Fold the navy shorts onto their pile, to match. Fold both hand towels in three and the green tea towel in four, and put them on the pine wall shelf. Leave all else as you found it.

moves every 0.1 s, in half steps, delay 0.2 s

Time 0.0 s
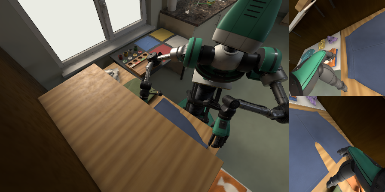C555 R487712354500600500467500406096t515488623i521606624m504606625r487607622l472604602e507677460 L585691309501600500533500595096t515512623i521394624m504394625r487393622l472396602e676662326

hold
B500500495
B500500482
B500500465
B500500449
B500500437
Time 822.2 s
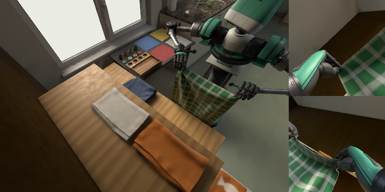C555 R546644393487543410494410458000t516552623i522563626m503545625r487547621l472549609e547652530 L604640337428500431515598484000t513451622i522448626m502449627r488453622l472451609e727658359

B529500500
B521500500
B513500500
hold
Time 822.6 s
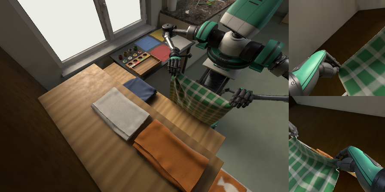C555 R537645383488543411494410458000t516552623i522563626m503545625r487547621l472549609e539652522 L595641328428500431515598484000t513451622i522448626m502449627r488453622l472451609e719658350

hold
hold
hold
hold
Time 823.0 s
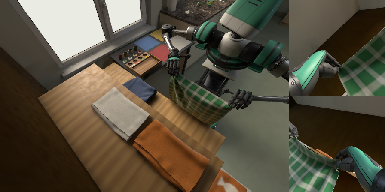C555 R537644383487542410494409458000t516552623i522563626m503545625r487547621l472549609e538652521 L595640328428500431515598484000t513451622i522448626m502449627r488453622l472451609e718658349

hold
hold
hold
hold
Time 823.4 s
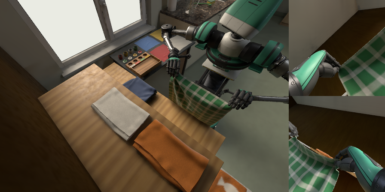C555 R537644383487543410494410458000t516552623i522563626m503545625r487547621l472549609e538652521 L595640327428500431515598484000t513451622i522448626m502449627r488453622l472451609e718658349

hold
R497502497 L497502497
R494506493 L496506494
R491510490 L493510491
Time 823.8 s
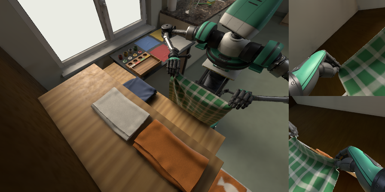C555 R537644383487543410494410458000t516552623i522563626m503545625r487547621l472549609e538652520 L595640327428500431515598484000t513451622i522448626m502449627r488453622l472451609e718658349

R489512485 L490512488
R484514481 L485516484
R482518480 L484518481
R482518480 L484520481
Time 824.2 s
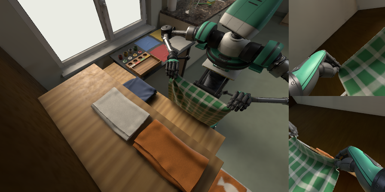C555 R534647380487543410494410458000t516552623i522563626m503545625r487547621l472549609e537654518 L593643325428500431515598484000t513451622i522448626m502449627r488453622l472451609e716659348

R480518480 L484518481
R480520480498500499500 L484518481
R482520480 L484520479
R482520480 L484520481
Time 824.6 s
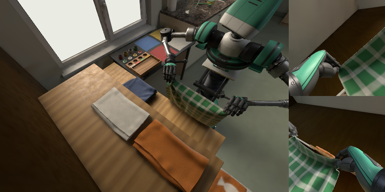C555 R530651376488542410494409458000t516552623i522563626m503545625r487547621l472549609e536658513 L589647321428500431515598484000t513451622i522448626m502449627r488453622l472451609e713662347

R482518480 L484520481
R482520480 L483520483
R482520480 L484522481
R481520482 L483522483
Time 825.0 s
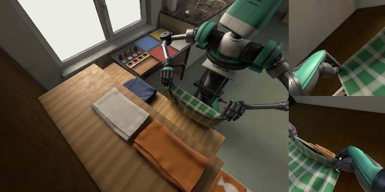C555 R526656371488542410494409458000t516552623i522563626m503545625r487547621l472549609e536664509 L585652316428500431515598484000t513451622i522448626m502449627r488453622l472451609e709665347

R483522483e503528480 L484522481
R483522483e506530479 L483522483
R484520481e509538476 L484522481
R484520481e514548473 L483522483
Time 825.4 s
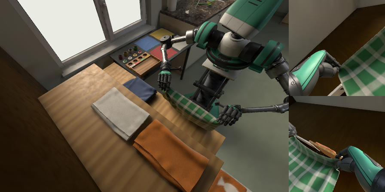C555 R523660368488543410494409458000t516552623i522563626m503545625r487547621l472549609e536670505 L582656313428500431515598484000t513451622i522448626m502449627r488453622l472451609e705667346

R484522481e519556471 L484522481
R485518484499500502500 L485520484
R485516488e528560470 L486518486
R488514491e526550476 L489514489
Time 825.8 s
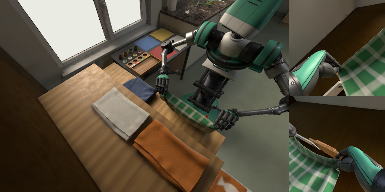C555 R520664364488543410494409458000t516552623i522563626m503545625r487547621l472549609e540680499 L579660309427500431515598484000t513451622i522448626m502449627r488453622l472451609e701670346

R489512494e520534482 L495508492
Re510516491 L497502497
hold
hold
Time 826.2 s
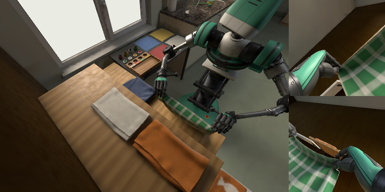C555 R518667362488543410495409458000t516552623i522563626m503545624r487547621l472549609e544688495 L577663307427500431515598484000t513451622i522448626m502449627r488453622l472451609e698671346

hold
hold
R500500500
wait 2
R499500497 L499502497
